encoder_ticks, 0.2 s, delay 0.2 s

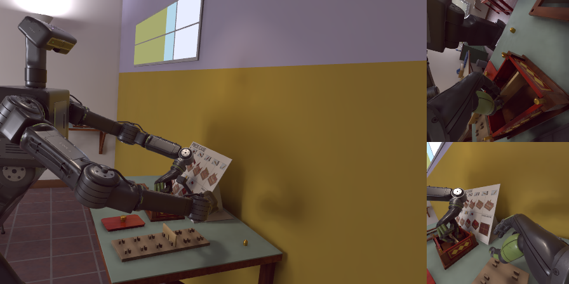R joints 59 33 -72 54 -30 52 133, 584 -96 124, -24 77 -60, 79 51 34, 30, tips 15 25 124, 24 70 126, 6 70 126, -10 40 66, -22 39 60. L joints 68 26 -80 54 115 -95 -150, 487 130 55, 7 -42 -90, 98 22 -2, 1, tips 15 -39 124, 22 -55 125, 4 -55 125, -10 -41 66, -22 -39 60. Torso joints 455. Base. Camera 389 -1193 535, 21 97 -15, 98 -20 10
2721,2427,1231,2657,1712,2635,3557,30,15,25,124,24,70,126,6,70,126,-10,40,66,-22,39,60,2817,2340,1135,2659,3359,964,336,1,15,-39,124,22,-55,125,4,-55,125,-10,-41,66,-22,-39,60,455,0,0,2048

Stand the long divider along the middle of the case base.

2721,2427,1231,2657,1712,2635,3557,30,15,24,124,24,69,126,6,70,125,-10,40,66,-21,39,60,2807,2331,1134,2641,3351,969,321,0,15,-48,121,21,-49,124,4,-52,123,-10,-41,66,-21,-39,60,455,0,0,2048
